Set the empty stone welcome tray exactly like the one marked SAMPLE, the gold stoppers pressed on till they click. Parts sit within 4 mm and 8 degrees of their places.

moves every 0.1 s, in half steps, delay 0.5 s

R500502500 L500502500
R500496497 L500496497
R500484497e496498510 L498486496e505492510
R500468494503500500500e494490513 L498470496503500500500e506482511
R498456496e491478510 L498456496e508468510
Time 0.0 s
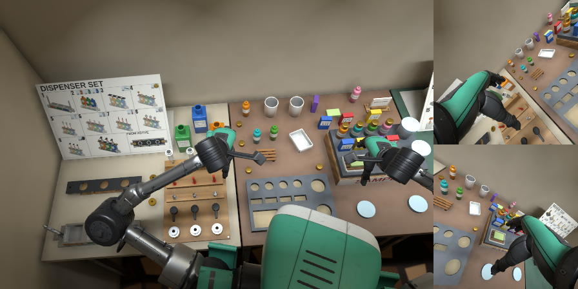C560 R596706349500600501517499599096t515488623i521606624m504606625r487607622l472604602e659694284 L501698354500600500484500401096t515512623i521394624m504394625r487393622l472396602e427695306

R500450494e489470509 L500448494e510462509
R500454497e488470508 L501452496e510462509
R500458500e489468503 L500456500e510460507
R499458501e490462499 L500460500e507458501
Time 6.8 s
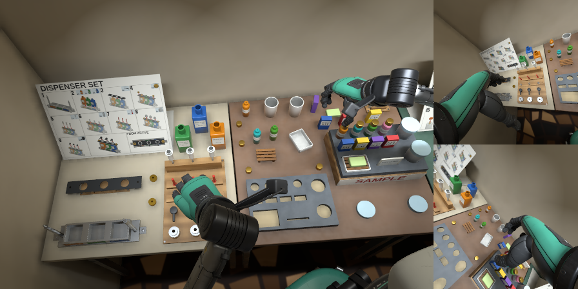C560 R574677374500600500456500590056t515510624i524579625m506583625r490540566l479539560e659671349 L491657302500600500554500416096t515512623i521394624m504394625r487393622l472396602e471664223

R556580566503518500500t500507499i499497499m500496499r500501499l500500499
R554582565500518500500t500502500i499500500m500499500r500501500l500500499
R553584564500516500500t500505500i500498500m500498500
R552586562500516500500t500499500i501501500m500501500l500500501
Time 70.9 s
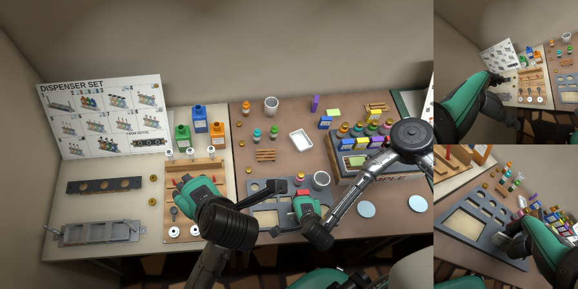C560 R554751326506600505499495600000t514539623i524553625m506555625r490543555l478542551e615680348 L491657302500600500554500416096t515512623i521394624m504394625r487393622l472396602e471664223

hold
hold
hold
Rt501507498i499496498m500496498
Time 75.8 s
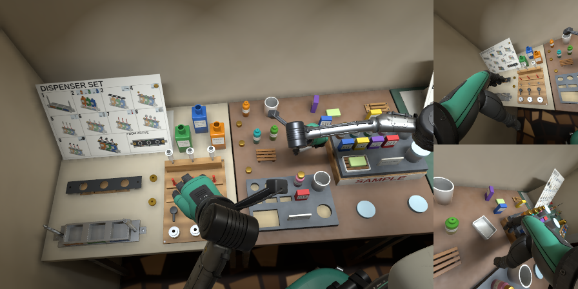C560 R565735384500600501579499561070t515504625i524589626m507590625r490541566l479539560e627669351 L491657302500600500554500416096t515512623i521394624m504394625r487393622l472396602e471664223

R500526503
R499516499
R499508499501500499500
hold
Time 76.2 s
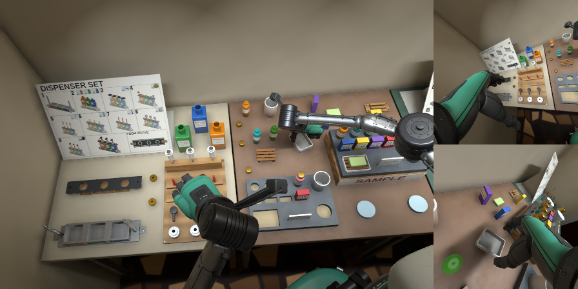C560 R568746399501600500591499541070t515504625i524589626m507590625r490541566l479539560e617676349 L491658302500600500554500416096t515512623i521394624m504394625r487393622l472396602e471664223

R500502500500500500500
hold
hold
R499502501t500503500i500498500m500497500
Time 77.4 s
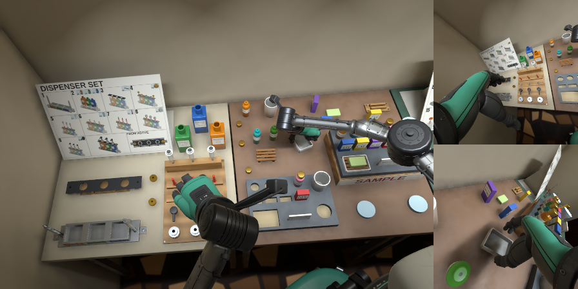C560 R568752401500600501592500539064t515508625i524588626m506587626r490541565l479539559e614680348 L491657302500600500554500416096t515512623i521394624m504394625r487393622l472396602e471664223

hold
hold
Rt500502500i500499500m500497500
Rt500504500i500496500m500495500
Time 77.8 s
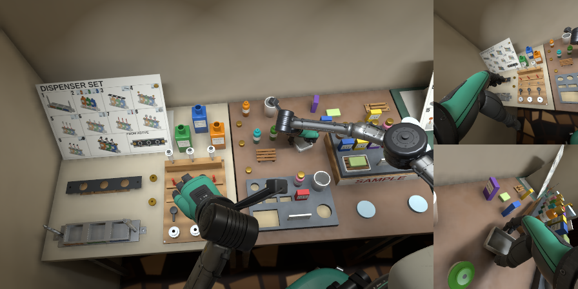C560 R568756401500600501592500539063t515508625i524586626m506586625r490541566l479539560e612683347 L491657302500600500554500416096t515512623i521394624m504394625r487393622l472396602e471664223

Rm500495500
Rt500504500i500496500m500495500
Rt500504500i500496500
Rt500502500i500499500m500499500
Rt500507499i500498499m500497499r500500498l500500498
Rt501512499i500496500m500494499r500500497
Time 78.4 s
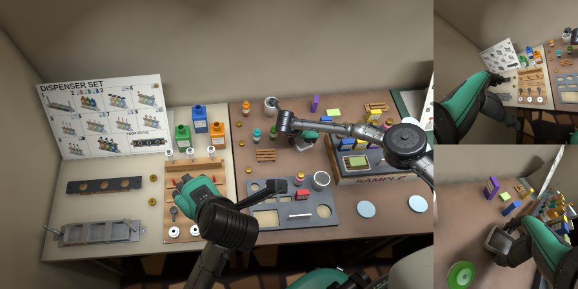C560 R568756401500600501592500539060t515509625i524585626m506584625r490541566l479539560e612683347 L491657302500600500554500416096t515512623i521394624m504394625r487393622l472396602e471664223

Ri500495500l501500497
Rt500513499i499493500m500491499r500500497
Ri499492499r500500497l501501498
Ri499493499l500500498
Rt500512498i500495499m500493498r500500497l500500498
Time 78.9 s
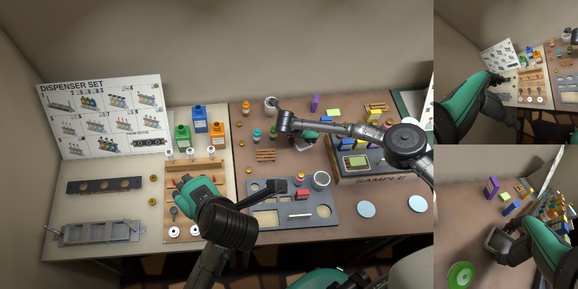C560 R568756401500600501592500539053t515512625i524581626m506581625r490541566l479539559e612683347 L491657302500600500554500416096t515512623i521394624m504394625r487393622l472396602e471664223

Rt501511499i500496500m500494499l500500498
R500500500t501510499i500497500m500495499r499500497l500501498
R500492500t500509499l500501498
R499478499r500501498l500501498
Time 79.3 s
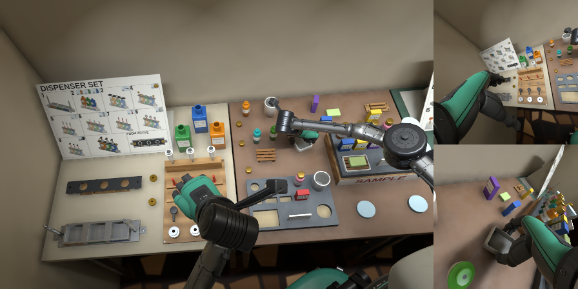C560 R568756401500600501592500539051t515513625i523580626m507579626r491541562l479540556e612683347 L491657302500600500554500416096t515512623i521394624m504394625r487393622l472396602e471664223

R498458496499498501500
R497440492499496501500e521456513
R489420479500490500500r499501499e526446513
R480412463501482501500e530442511
R472416445500474503500r499501499l500501499e532448510
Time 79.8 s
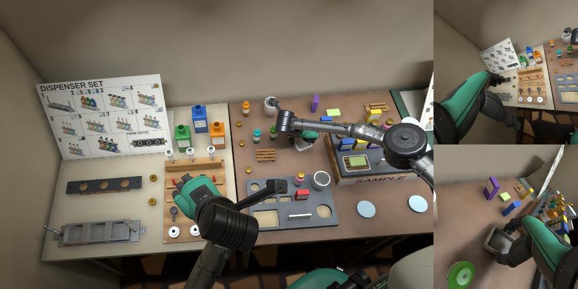C560 R568756401500600501592500539052t515513624i524580626m507579626r490540558l478541553e612683347 L491657302500600500554500416096t515512623i521394624m504394625r487393622l472396602e471664223

R468430431499468501500r500501499e526450504
R463450421497462500500
R459462420499462501500
R457478419497462503500
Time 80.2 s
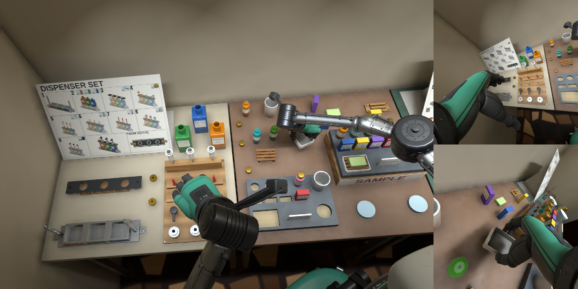C560 R567744399499600501591500542052t515513624i524580626m507579626r490541557l478541552e616676349 L491658302500600500554500416096t515512623i521394624m504394625r487393622l472396602e471664224

R457486419497462503500
R459496417497460503500e494486497
R459502417497460503500e486484495
R459506417497462503500
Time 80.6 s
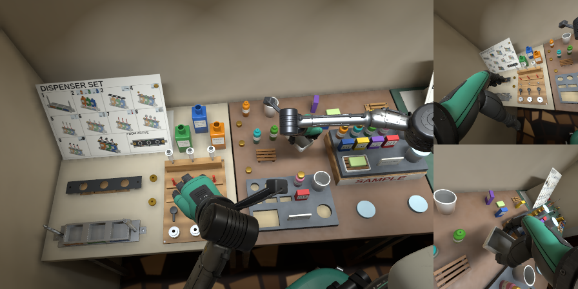C560 R560729386498600500580501561052t515513624i524580626m507579626r490542556l478542551e621666350 L491657302500600500554500416096t515512623i521394624m504394625r487393622l472396602e471664223

R459510417497462503500
R460518419497462503500
R459524420497462503500
R459528420499462501500
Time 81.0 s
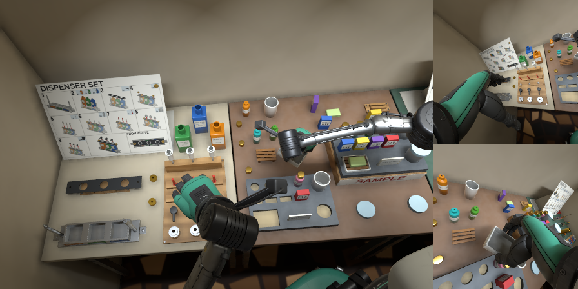C560 R551726370496600499560503580052t515513624i524580626m507579626r490543556l478542551e621664350 L491658302500600500554500416096t515512623i521394624m504394625r487393622l472396602e471664224

R459536417499460501500e463508488
R459544417499462504500e460510485
R460552421499464504500t501510500e464516486
R470558438497470503500e467522486
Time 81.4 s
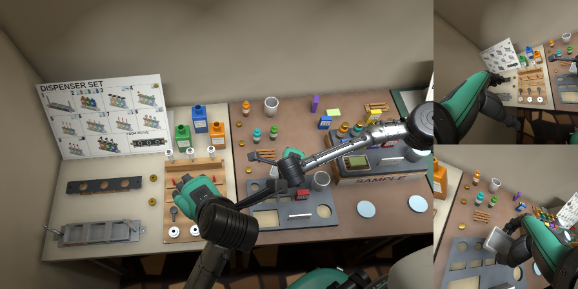C560 R543728353496600497537505593052t515513624i524580626m507579626r490543556l478542551e617664349 L491657302500600500554500416096t515512623i521394624m504394625r487393622l472396602e471664224

R479560454499478501500e477524490
R489548477499488501500e487518494
R495532490
R500520497
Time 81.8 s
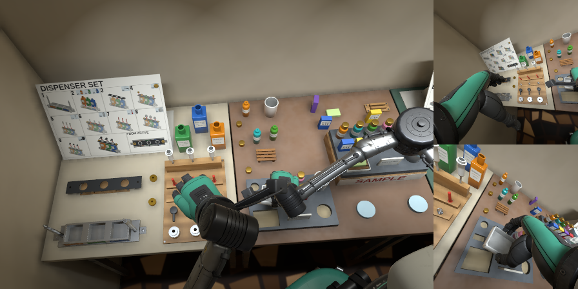C560 R534735336496600495510506599052t515513624i524580626m507579626r490543556l478542551e609666347 L491658302500600500554500416096t515512623i521394624m504394625r487393622l472396602e471664224

R500512500
R500506500t500509499m499495499r500500501
Rl500499501
hold
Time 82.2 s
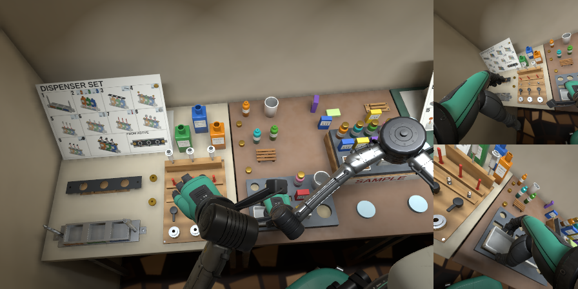C560 R529745327496600494494506600052t516513625i524580626m507579626r490543556l478542551e603671344 L491657302500600500554500416096t515512623i521394624m504394625r487393622l472396602e471664223

hold
Rl501500500
hold
hold
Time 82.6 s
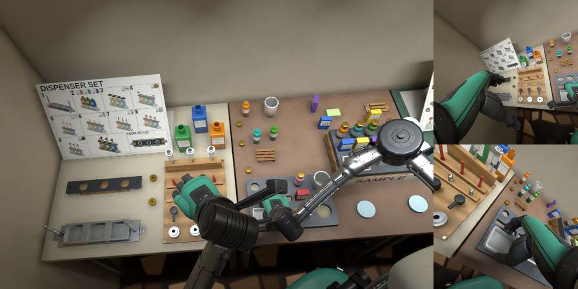C560 R529748326496600493494506600052t516513625i524580626m507579626r490543556l478542551e603673344 L491657302500600500554500416096t515512623i521394624m504394625r487393622l472396602e471664223

R501492501 L495510503
R501484501497500500500 L486520506e499498486
R500480503491498498500 L471540511e498504472
R500484506487498496500 L457556518e498512466
R500498506487498496500 L443574524e498526472
R500510503 L436584529e498532472
R501516501496500499500 L434592529e499538477
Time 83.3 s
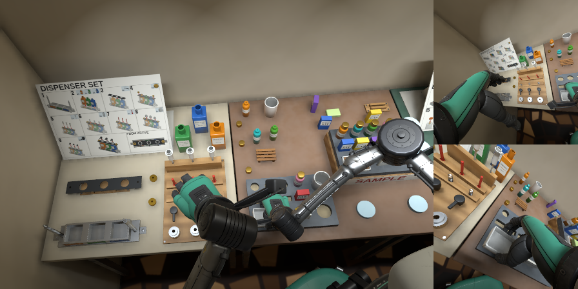C560 R529747327495600493494507600052t515513625i524580626m506579626r490542557l478541552e603672344 L490658303500600500554500416096t515512623i521394624m504394625r487393622l472396602e471664223

R500512500 L432594531
L434596529
L438594527
L449588524
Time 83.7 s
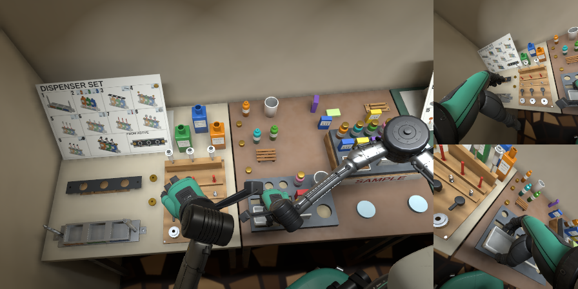C560 R529745327497599485493515599052t515513625i524580626m506579626r490542557l478541552e606671345 L481670307500600500554500416096t515512623i521394624m504394625r487393622l472396602e470666217

L461576519
Rt499510499m500495499r500501499l500500499 L478558510
L489538503
L500520500
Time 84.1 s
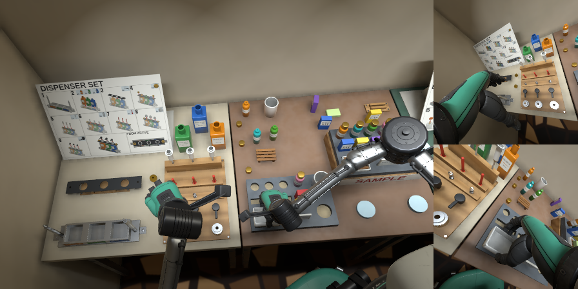C560 R529746327498599484493516599052t515513625i524580626m506579626r490542557l478541552e606673346 L468689313500600499554500416096t515512623i521394624m504394625r487393622l472396602e470674214

L503508500501500501500
hold
hold
R500504500
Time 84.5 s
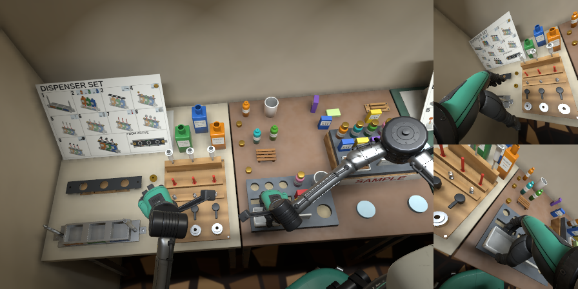C560 R529746327498599484493516599052t515513625i524580626m506580626r490543556l478541551e606673346 L460703316500600499554500416096t515512623i521394624m504394625r487393622l472396602e471678213

R500508500
R501512499501502501500
R501512499
R501512499
R501510501
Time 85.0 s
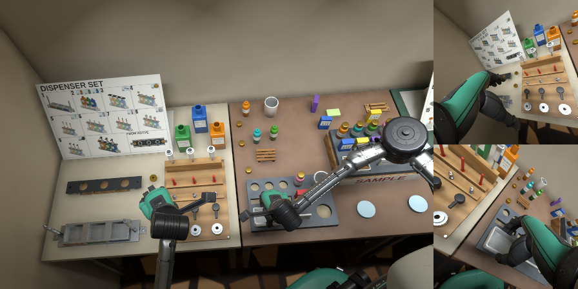C560 R529746327498599484493516599052t514513625i524580626m506580626r490543556l478541551e606673346 L461704316499600500554501416096t515512623i521394624m504394625r487393622l472396602e471678212

R503508503
R503504505
R506502505 L500502500
R504504504501500499500
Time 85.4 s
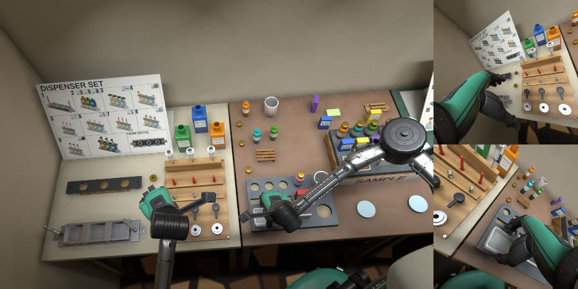C560 R529748327497599485494515599052t514513625i524580626m506580626r490543556l478541551e606674345 L461704316499600500554501416096t515512623i521394624m504394625r487393622l472396602e471678212

R501506501503500497500e493490496
R497510497504500496500t501509499l500500501
R497510495505500497500
R498514493505500497500
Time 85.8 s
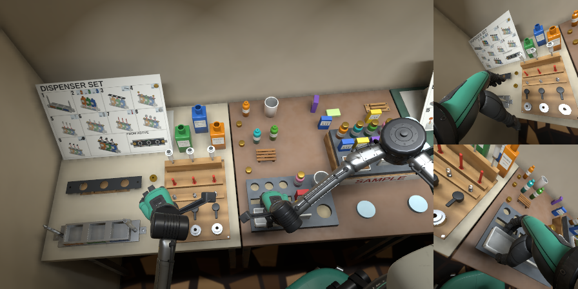C560 R530749327497599485494515599052t514513625i524580626m506580626r490543556l478541551e606674346 L461704316499600500554501416096t515512623i521394624m504394625r487393622l472396602e471678212

R498514496505500497500
R498514496507500495500l501500500
R498516496505500497500t501511499i499495500m500494499
R498516496t501513499m500493499
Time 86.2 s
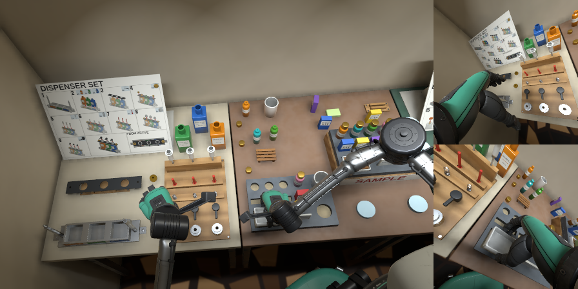C560 R530750328499599487494513599052t515513625i524580626m506580626r490543556l478541551e605674345 L461704316499600500554501416096t515512623i521394624m504394625r487393622l472396602e471678212

hold
Rt502512499i500495499
R500502500
hold
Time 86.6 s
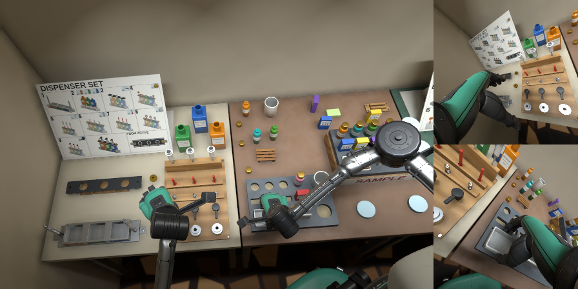C560 R530751327501600491494509599052t515513624i524580626m506579625r490543556l478541551e602674343 L461704316499600500554501416096t515512623i521394624m504394625r487393622l472396602e471678212

hold
hold
hold
hold
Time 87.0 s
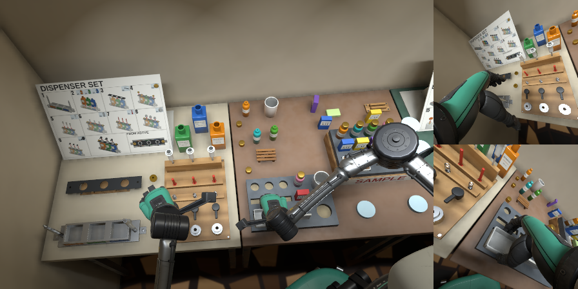C560 R529752327501600492494508600051t514513624i523580626m506579625r490543556l478542551e601675343 L461704316499600500554501416096t515512623i521394624m504394625r487393622l472396602e471678212

R500504497t500507500i500498500m500497500
Rt500501500i500499500m500499500
Rt500499500i500501500m500501500
Rt500498500i500502500m500502500
Rt500498500i500502500m500502500
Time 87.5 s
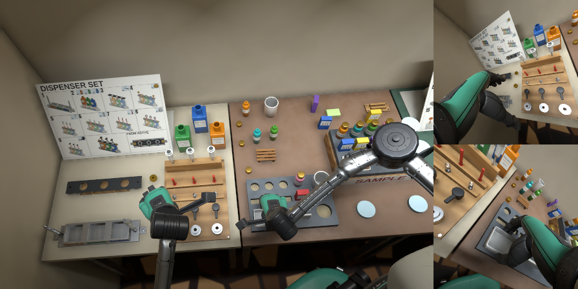C560 R529752327502600492494508600051t515513624i523580625m506579625r490543556l478542551e601675343 L461704316499600500554501416096t515512623i521394624m504394625r487393622l472396602e471678212

Rt500497500i500503500m500503500
Rt500497500i500503500m500503500
Rt500498500m500503500r500498503l500499501
Rr500499503l500498505
Ri500501500r500498506l500499504
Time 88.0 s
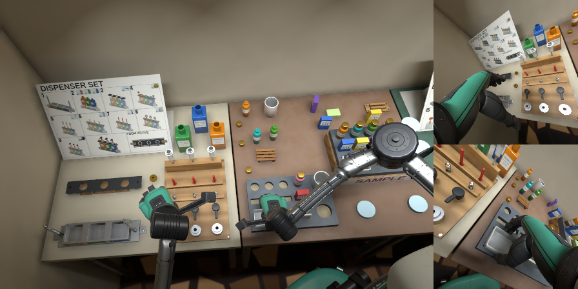C560 R529752327502600492494508599055t515511625i523581625m506581625r490543556l478542551e601675343 L461704316499600500554501416096t515512623i521394624m504394625r487393622l472396602e471678212

Rr500499503l500499503
Rl500500502
R501496501r500500502
R501488501l501500502
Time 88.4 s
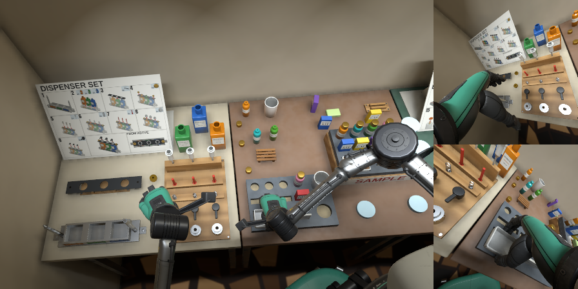C560 R529752327502600492494508599061t515508625i524584625m506584625r490543557l478541551e601675343 L461704316499600500554501416096t515512623i521394624m504394625r487393622l472396602e471678212

R501474511501500499500r500500502
R502464531r500500502l501500502
R503458559503502500500r500500502
R506464589504502501500
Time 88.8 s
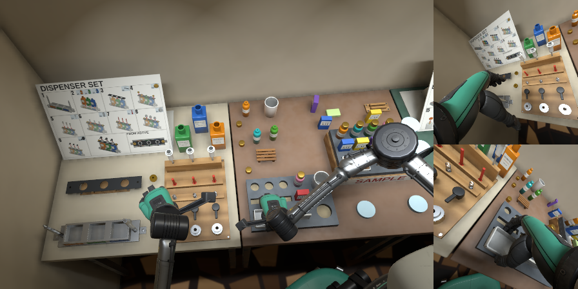C560 R529752327502600492494508599062t515508625i524585625m506585625r490541561l478540556e601675343 L461704316499600500554501416096t515512623i521394624m504394625r487393622l472396602e471678212

R509472607504502501500r500499501e545472519
R509482616504502501500r500499501e542478516
R509490616504502501500e535484512
R508500617507502501500
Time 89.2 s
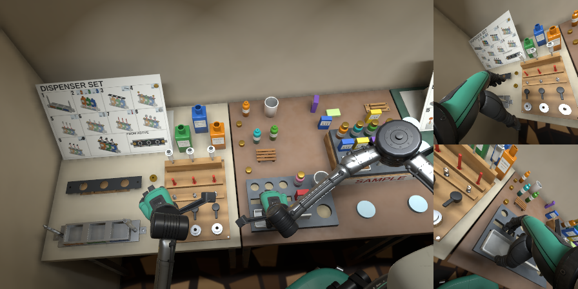C560 R530747330502600493494508600062t515508625i524585625m506585625r490541564l479539558e603672344 L460704316499600500554501416096t515512623i521394624m504394625r487393622l472396602e471678212

R508506617506502503500l500499501
R509516616506502503500
R508526604506502503500
R509536583
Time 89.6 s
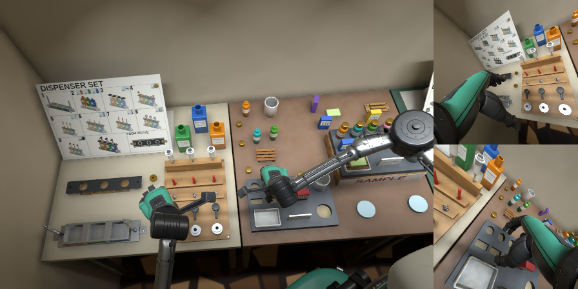C560 R531741349502600495496505600062t515508625i524585625m506585625r490540566l479540559e611668347 L461704316499600500554501416096t515512623i521394624m504394625r487393622l472396602e471678212

R504542555504502501500e491512498
R502538528e491510498
R499528507
R500518497
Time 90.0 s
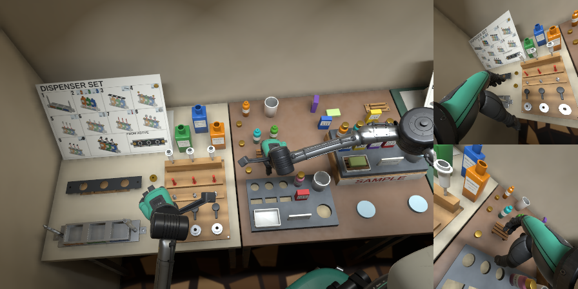C560 R533741373501600498497502600062t515508625i524585625m506585625r490540566l479539560e616669349 L460704316499600500554501416096t515512623i521394624m504394625r487393622l472396602e471678212

R499508499
R500506500
hold
hold
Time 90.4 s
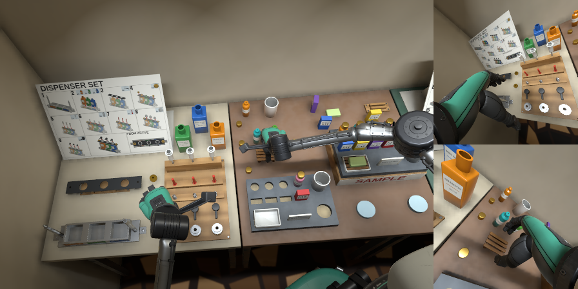C560 R534748386500600501498499600062t515508625i524585625m506585625r490540566l479539560e615673349 L461704316499600500554501416096t515512623i521394624m504394625r487393622l472396602e471678212

hold
hold
R500518500t500504500i500497500m500497500
R500532500500498500500i500498500m500498500l500500499
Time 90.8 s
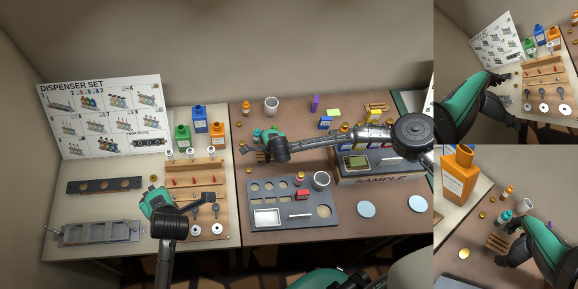C560 R534750386500600501498499600062t515508625i524585625m506585625r490540566l479539560e615674349 L461704316499600500554501416096t515512623i521394624m504394625r487393622l472396602e471678212

R500538500t500501500i500498500m500498500
R500530500t500502500i500499500m500499500
R500522500t500506500i500496500m500496500r500500499
R501514499t500502500i500499500m500499500r500501500
R500508500t500499500l500500501
Rr500500501
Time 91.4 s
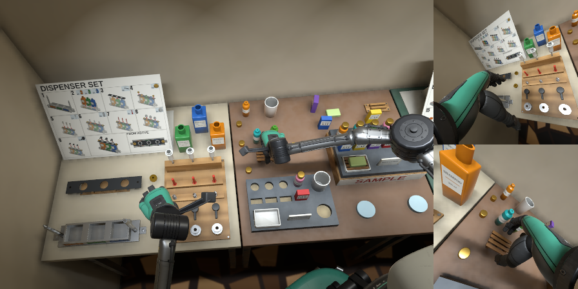C560 R534753386500600501498499600058t515510625i524583625m506583625r490540566l479539560e614676349 L461704316499600500554501416096t515512623i521394624m504394625r487393622l472396602e471678212

hold
hold
Rt500505500i500495500m500495500
hold
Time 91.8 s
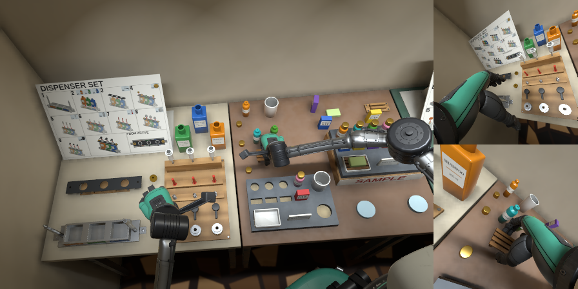C560 R534758386500600501497499600051t515514625i523581625m506581625r490540565l478539559e613679348 L461704316499600500554501416096t515512623i521394624m504394625r487393622l472396602e471678212

Rt500505500i500495500m500495500
Rt500504500i500495500m500495500
Rt500504500
Rt500504499i500499499m500498499r500500499l501501499
Rt501509499i500498500m500497499r500500497l501501498
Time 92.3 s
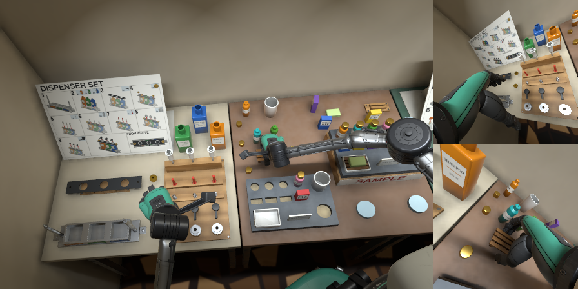C560 R534758386500600501497499600053t515512625i524581625m506581625r490540566l478539560e613679348 L461704316499600500554501416096t515512623i521394624m504394625r487393622l472396602e471678212

Rt501514497i499495499m500495498l501500497
Rt501512498r500500497l501500497
Rt500513498i499492499m500493498r500500497
Rr500500497l500500497
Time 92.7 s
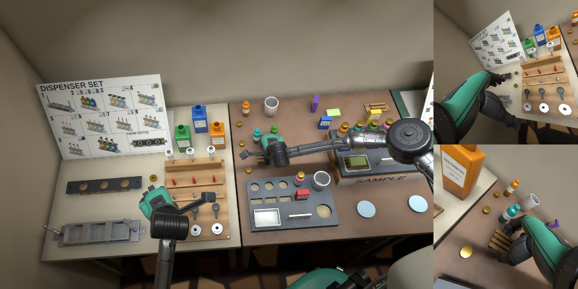C560 R534758386500600501497499600044t515516625i524575626m506575626r490540566l478539560e613679348 L461704316499600500554501416096t515512623i521394624m504394625r487393622l472396602e471678212

Rr500500497
R501496499i500493499r500500497l500500498
R501486499r500500497l500501498
R499470486
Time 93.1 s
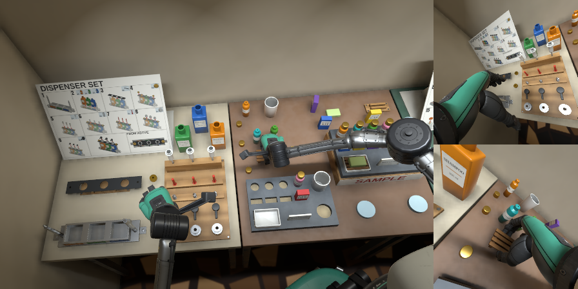C560 R534758386500600501497499600042t516518624i523576625m506575625r490540563l479539557e613679348 L461704316499600500554501416096t515512623i521394624m504394625r487393622l472396602e471678212

R497458465e507466504
R495452437500498500500t501513498r499501499l500501498e507460504
R494452414e504462501
R493458394e496470499
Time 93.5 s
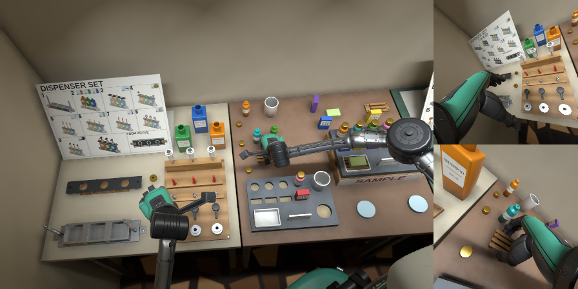C560 R534757386500600501497499600042t515518624i524575625m506575625r491540559l479539554e613679348 L460704316499600500554501416096t515512623i521394624m504394625r487393622l472396602e471678212

R491466387499498499500r500501499l500501499e488474495
R492476383e480482493
R491480382499498499500e468486488
R491490382499498499500t502513498r500502499e462492485
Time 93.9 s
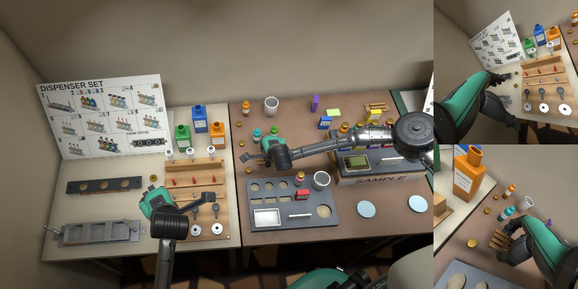C560 R534749378500600501497499600042t515518624i524575625m506575625r490540558l479541552e615673349 L461704316499600500554501416096t515512623i521394624m504394625r487393622l472396602e471678212

R491496382499496499500e455500481
R491510393e458506481
R494522411e461512481
R497530441e471512485
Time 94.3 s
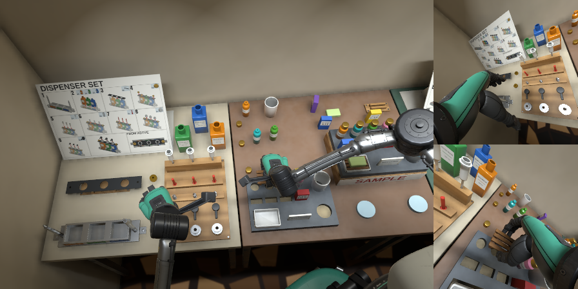C560 R532742355500600501496499600042t515518624i524575625m506575625r490541556l478542551e613669348 L461704316499600500554501416096t515512623i521394624m504394625r487393622l472396602e471678212

R498532469
R499524489
R499516499
R500510500
